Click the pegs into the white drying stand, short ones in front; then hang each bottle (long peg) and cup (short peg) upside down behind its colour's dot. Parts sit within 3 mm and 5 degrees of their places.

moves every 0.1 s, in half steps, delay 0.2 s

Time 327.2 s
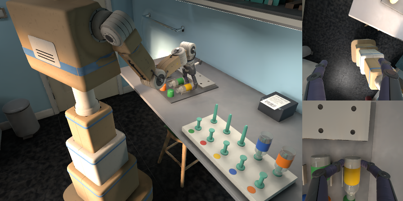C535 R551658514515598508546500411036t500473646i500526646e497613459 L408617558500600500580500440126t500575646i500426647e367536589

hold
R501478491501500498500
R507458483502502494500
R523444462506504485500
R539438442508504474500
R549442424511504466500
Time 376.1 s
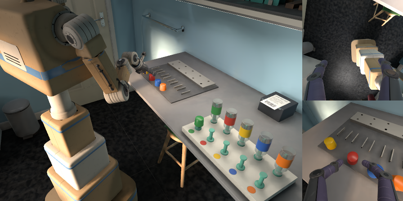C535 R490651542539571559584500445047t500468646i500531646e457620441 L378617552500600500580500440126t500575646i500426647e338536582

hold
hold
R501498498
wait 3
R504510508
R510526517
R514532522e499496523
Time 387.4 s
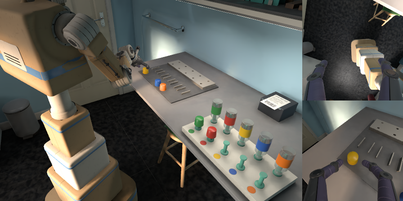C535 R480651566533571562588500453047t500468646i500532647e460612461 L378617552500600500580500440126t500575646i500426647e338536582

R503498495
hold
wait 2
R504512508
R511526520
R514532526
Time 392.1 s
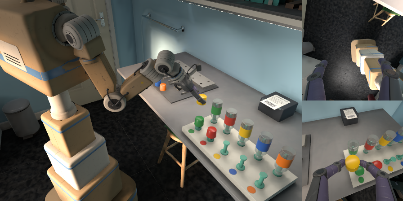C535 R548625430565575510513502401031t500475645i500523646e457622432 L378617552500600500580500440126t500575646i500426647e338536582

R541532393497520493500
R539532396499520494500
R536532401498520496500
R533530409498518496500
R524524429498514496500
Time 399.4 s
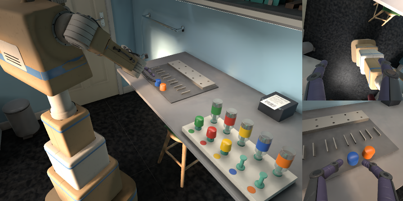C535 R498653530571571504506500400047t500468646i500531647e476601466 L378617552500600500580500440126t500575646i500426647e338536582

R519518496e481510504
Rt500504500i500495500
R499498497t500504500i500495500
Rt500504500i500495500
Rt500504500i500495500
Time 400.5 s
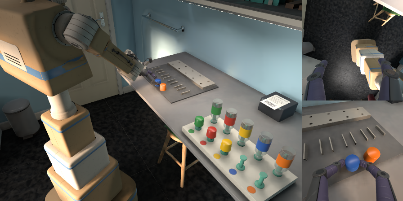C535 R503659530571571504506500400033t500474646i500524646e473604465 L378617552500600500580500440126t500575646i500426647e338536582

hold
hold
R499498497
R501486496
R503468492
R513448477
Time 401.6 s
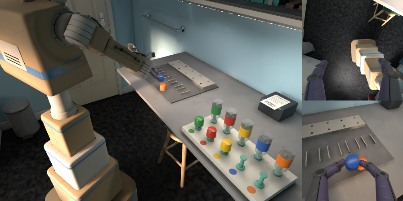C535 R508646522569572507509501400032t500475646i500523646e486599457 L378617552500600500580500440126t500575646i500426647e338536582

R558470404501494506500e534490400
R560474401501494506500e519496397
R559478402499494504500e503504403
R557478398498494506500e490510408
R552478402499496504500e476520421
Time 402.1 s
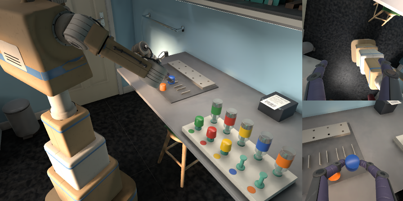C535 R522638498564576511515502401032t500475646i500523646e497595431 L378617552500600500580500440126t500575646i500426647e338536582

R551478399499498504500e457532428
R549480400498500503500e444542443
R547480399498502503500e436548459
R544482397e432550476
R540482394499504502500e434548491
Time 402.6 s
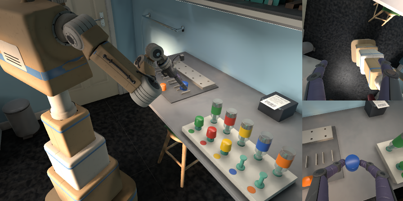C535 R535633475559579514519504402032t500475646i500523646e489601409 L378617552500600500580500440126t500575646i500426647e338536582

R536482394498508503500e444538503
R533484392496510502500e463524504
R530486392496512502500e482510502
R530488392497512501500e487510508
R531490393497512501500e493510517
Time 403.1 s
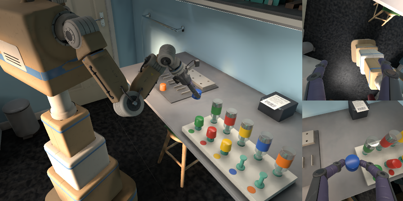C535 R545628448557581513516504401032t500475646i500523646e474612407 L378617552500600500580500440126t500575646i500426647e338536582

R531494393497514501500
R533498394498514499500
R535504395498516496500
R536512397497516493500
R539518400496518492500
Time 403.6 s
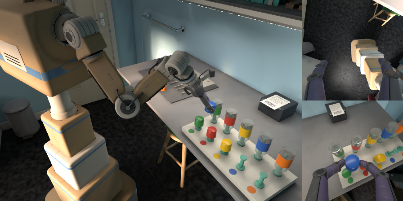C535 R555625416558581505505503400032t500475646i500523646e473614411 L378617552500600500580500440126t500575646i500426647e338536582

R539526403497518491500
R541532404497518491500
R541538412497518491500
R542536417495518489500
R537530431496514488500
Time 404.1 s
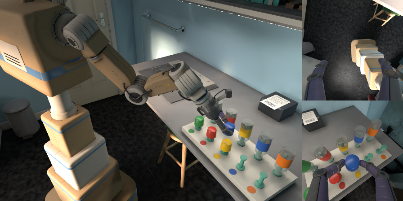C535 R565630389564576495490501400032t500475646i500523646e485608430 L378617552500600500580500440126t500575646i500426647e338536582

R528520451497510491500
R520510475497506493500
R509502494499504497500
R502498504
hold
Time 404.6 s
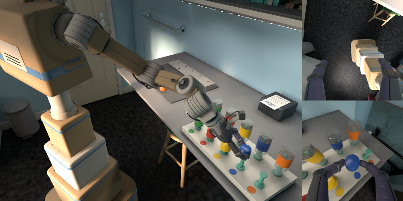C535 R572637372569571486480500402032t500475646i500523646e496596435 L378617552500600500580500440126t500575646i500426647e338536582

hold
R499496502
hold
R496494502
hold
hold
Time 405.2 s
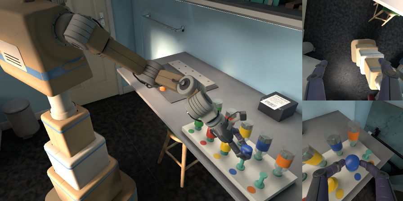C535 R574637372569571485479500402032t500475646i500523646e496596435 L378617552500600500580500440126t500575646i500426647e338536582

hold
R496510499501500498500
R497522498
R496532499501500498500
R496534499
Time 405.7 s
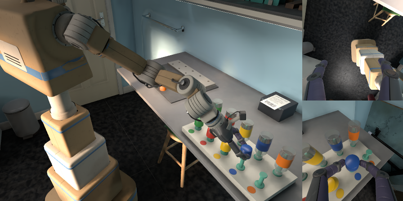C535 R573638372569571485479500402032t500475646i500523646e496596435 L378617552500600500580500440126t500575646i500426647e338536582

R497532501
R497524501
R497514498
R496506499t500507498i500490497
Rt500502499i500497499
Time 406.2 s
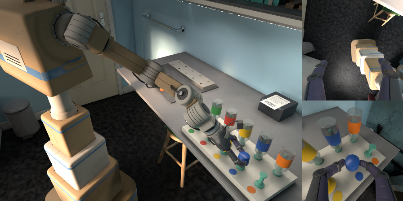C535 R573646372569570486479501402032t500475646i500523646e497595436 L378617552500600500580500440126t500575646i500426647e338536582

Rt500499500i500501500
Rt500497500i500503500
R498496499t500495500i500505500
Rt500493500i500507500
Rt500497500
R494492501i500503500
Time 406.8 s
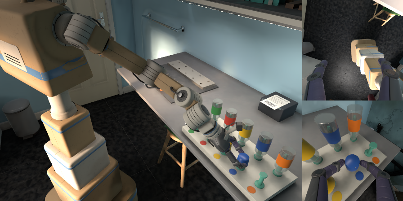C535 R573648372569570486479501402038t500471646i500526646e496596436 L378617552500600500580500440126t500575646i500426647e338536582

R483480503
R470466509500498500500
R455456530501492503500
R446452558499486504500
R447456582497480508500
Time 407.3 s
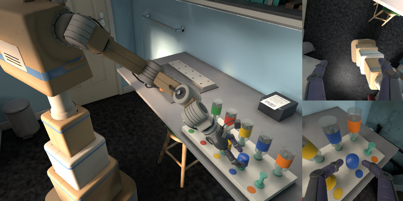C535 R571644373570570486479501402046t500468646i500531646e495597438 L378617552500600500580500440126t500575646i500426647e338536583

R452460596497474508500
R455468602499470509500
R456474601499470509500
R454480604499472509500
R452484606500474507500
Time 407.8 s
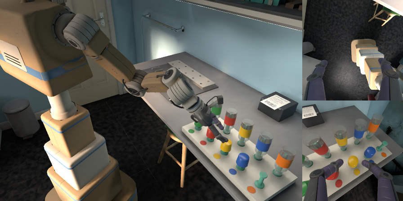C535 R559634393567574496497498400046t500468646i500531646e479611439 L378617552500600500580500440126t500575646i500426647e338536582

R450490609501474506500
R450492606501476506500
R447496607501478506500
R446500601501480503500
R445502603502480501500
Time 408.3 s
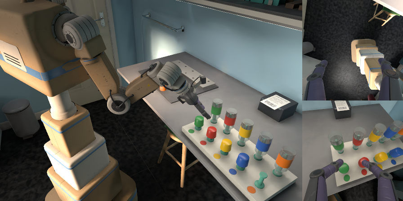C535 R548631421562578509519496402046t500468646i500531646e461621425 L378617552500600500580500440126t500575646i500426647e338536582

R448504602502480501500
R446508604502482501500
R448512602503482499500
R448514602506480499500
R448516602506478499500
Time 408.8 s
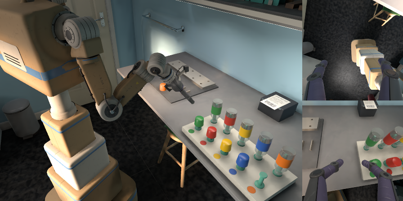C535 R535633448558579518534496406046t500468646i500531646e453622416 L378617552500600500580500440126t500575646i500426647e338536582

R446520604504478498500
R450522599505480496500
R450526599506478495500
R449528601508476496500
R448530602506476495500
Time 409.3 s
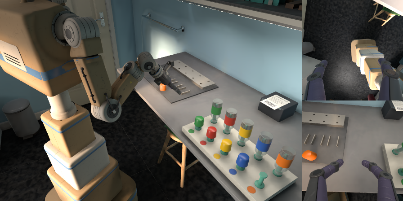C535 R523638474555578530550498413046t500468646i500531646e451622413 L378617552500600500580500440126t500575646i500426647e338536582

R449530601506476495500
R453532594507476493500
R455530588508478496500
R463524569506482495500
R475516548505488496500
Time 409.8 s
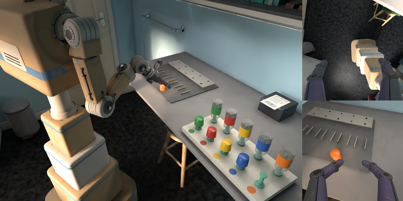C535 R511647500551573545566499425046t500468646i500531646e441624425 L378617552500600500580500440126t500575646i500426647e338536582

R487508523
R496500507
R498498499500498500500
hold
hold
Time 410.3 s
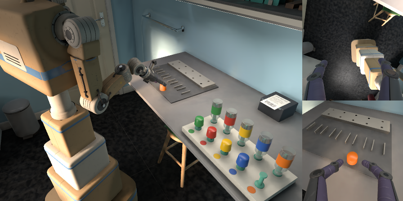C535 R506651512549571551573500431046t500468646i500531646e435624431 L378617552500600500580500440126t500575646i500426647e338536582

hold
hold
R501498496
hold
R501498496
hold
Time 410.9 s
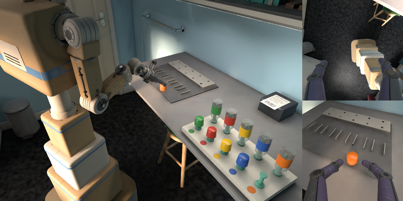C535 R506651511548571552573500432046t500468646i500531646e435624431 L378617552500600500580500440126t500575646i500426647e338536582

R499498497
hold
R503506502
R511520512
R517530521
R519532522
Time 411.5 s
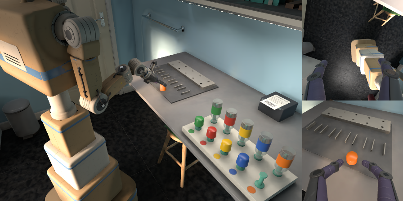C535 R507652512548571552573500432046t500468646i500531646e435624431 L378617552500600500580500440126t500575646i500426647e338536582

R514524515t500504500i500495500
R507512507
Rt500504500i500495500
Rt500504500i500495500
Rt500504500i500495500
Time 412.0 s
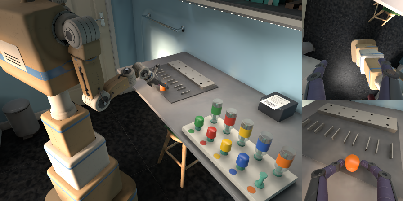C535 R510659516548571552573500432039t500472646i500527646e436624436 L378617552500600500580500440126t500575646i500426647e338536582

Rt500504500i500495500
Rt500501500i500497499
R501488496500502500500t500504499i500492498
R503470488t500508498i500487496
R513450470502506501500t500509497i500487496
R523438445501512503500t500511497i500487496
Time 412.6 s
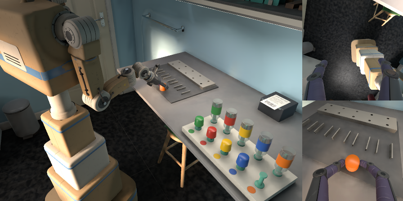C535 R510659516548571552573500432034t500474646i500524647e436624436 L378617552500600500580500440126t500575646i500426647e338536582

R533436423498518503500i500487496
R539444410498522503500
R545448402499524504500
R543456401499524504500
R545460398498524503500
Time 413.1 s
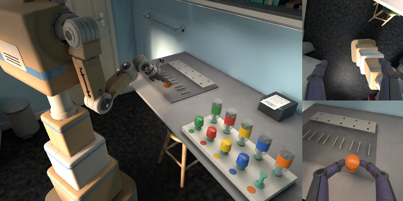C535 R516644501553572545564501423031t500475646i500523646e440624430 L378617552500600500580500440126t500575646i500426647e338536582

R548462397498524503500
R548464397498526503500
R547466399499526502500
R551468397497524501500
R552470395498524499500
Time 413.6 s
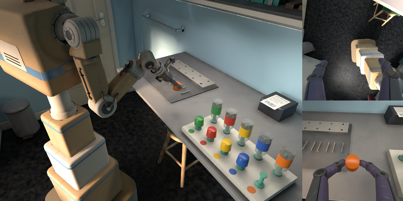C535 R526635478558574535549503413031t500475646i500523646e446624424 L378617552500600500580500440126t500575646i500426647e338536582

R550472398498526499500
R549474396498526499500
R551476397498524499500
R552478395498524496500
R552480395498526496500
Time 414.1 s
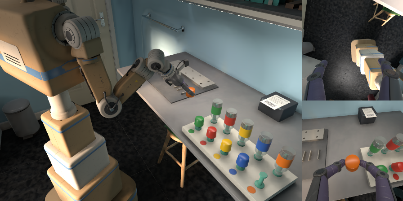C535 R540627449564574520527502404031t500475646i500523646e452623424 L378617552500600500580500440126t500575646i500426647e338536582

R553484393498526496500
R552490395498524496500
R551496397498522496500
R550500394498522496500
R550504394498520496500
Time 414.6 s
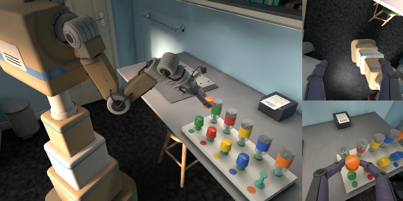C535 R552623425568573507509501400031t500475646i500523646e463620427 L378617552500600500580500440126t500575646i500426647e338536582

R549510393497520498500
R545516395497518498500
R545520395497518498500
R542524398498516499500
R542526398498516499500
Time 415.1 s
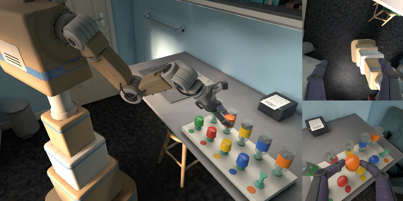C535 R566625395570571493490501401031t500475646i500523646e479612435 L378617552500600500580500440126t500575646i500426647e338536582

R542528396498516499500
R540528402497514501500
R540526402497514501500
R535522417498512499500
R526516438498510499500
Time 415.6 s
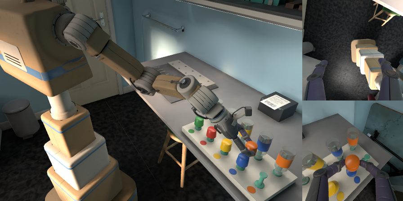C535 R576632371569571485478501402031t500475646i500523646e494600428 L378617552500600500580500440126t500575646i500426647e338536582

R513508463
R506500485498502499500
R499498497
R497496501
hold
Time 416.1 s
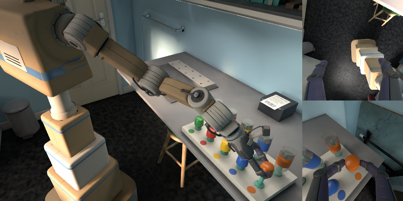C535 R583637354567571479471500404031t500475646i500523646e498593416 L378617552500600500580500440126t500575646i500426647e337536583

hold
hold
R494494501
hold
hold
hold
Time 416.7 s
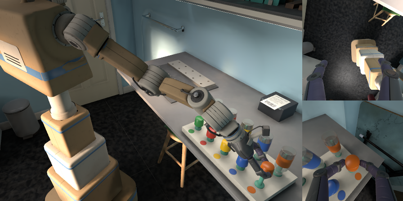C535 R583637354568571479470500404031t500475646i500523646e498593416 L378617552500600500580500440126t500575646i500426647e338536583

R497510501
R496522499503500499500
R494532501
R496536499
R497534501
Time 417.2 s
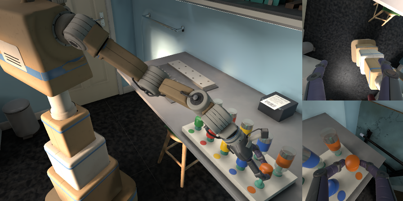C535 R583640354568571480471501404031t500475646i500523646e498593416 L378617552500600500580500440126t500575646i500426647e338536583

R496524499
R496512499
R496506499t500508498i500490498
Rt500503499i500497499
Rt500499500i500501500
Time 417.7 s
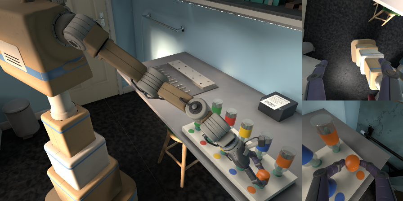C535 R583648355568571480471501404031t500475646i500523646e497594415 L378617552500600500580500440126t500575646i500426647e338536583

R498496499t500497500i500503500
Rt500495500i500505500
Rt500493500i500508500
Rt500496500i500506500
Ri500503500
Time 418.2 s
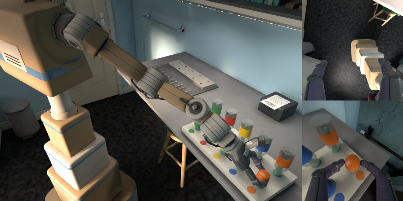C535 R583648354568571480470501404040t500471646i500527646e497594414 L378617552500600500580500440126t500575646i500426647e338536582

hold
R489488502
R477474506
R456454511
R437434515e475536544
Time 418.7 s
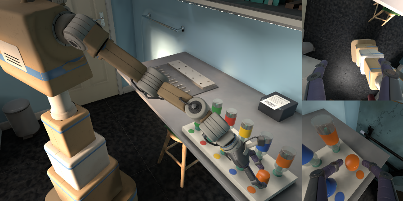C535 R582646355568571480470501404047t500468646i500531646e497594415 L378617552500600500580500440126t500575646i500426647e338536583

R423424520t500489500i500512500
R415432525
R423444525
R440456517i500504500
R466470508
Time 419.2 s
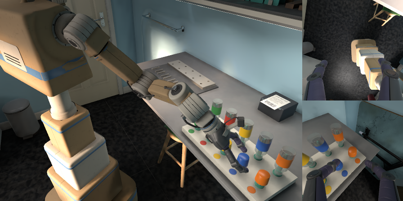C535 R567632359568571479470501405063t500460646i500539647e490603426 L378617552500600500580500440126t500575646i500426647e338536582

hold
R494494501
hold
hold
hold
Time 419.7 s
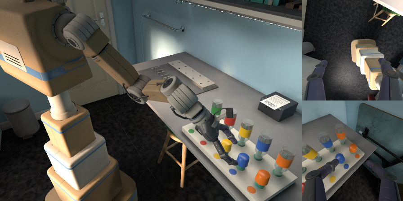C535 R559626362568571480470501404069t500457646i500543647e485608426 L378617552500600500580500440126t500575646i500426647e338536582

hold
R497498498
hold
hold
hold
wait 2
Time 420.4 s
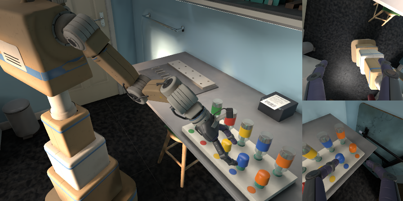C535 R559626362568571480470501404069t500457646i500543647e485608426 L378617552500600500580500440126t500575646i500426647e338536582

hold
hold
hold
hold
hold
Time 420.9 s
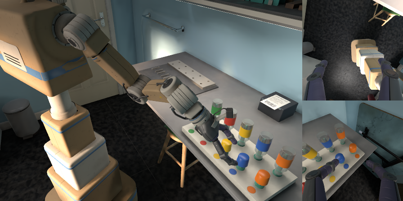C535 R559626362568571480470501404069t500457646i500543647e485608426 L378617552500600500580500440126t500575646i500426647e338536582

done
